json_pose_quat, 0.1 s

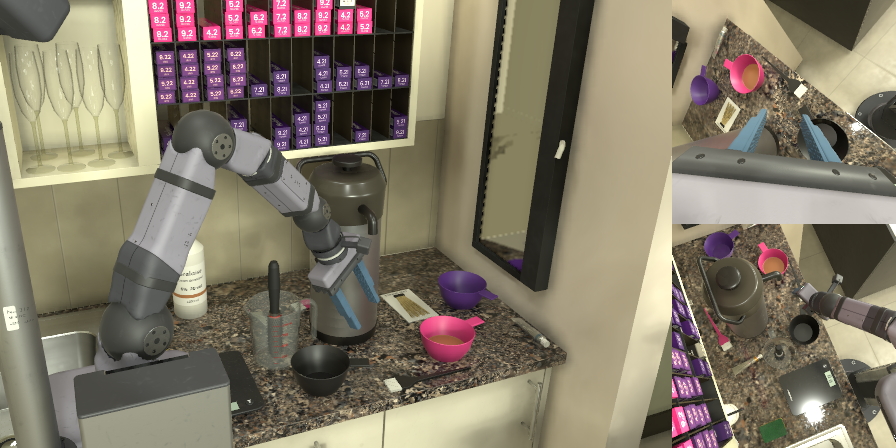R 249 -467 181, 6 -45 -89, -47 78 -42, 64. Camera -851 63 909, 84 -36 -40, -38 -92 2
{"arm": {"position": [0.249, -0.467, 0.181], "rotation": [0.028, 0.241, -0.942, 0.232], "gripper": 0.064}}

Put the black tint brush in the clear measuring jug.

{"arm": {"position": [0.231, -0.495, 0.150], "rotation": [0.086, 0.410, -0.881, 0.220]}}
